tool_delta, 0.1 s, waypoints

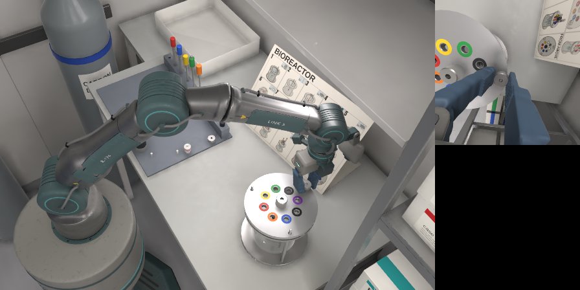R 253 1015 637, 0 100 0, 91 0 41, 24. Base. Camera 1223, 0 80 60, 100 0 0

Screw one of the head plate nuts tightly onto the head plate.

R493497500500500582490 B500500500
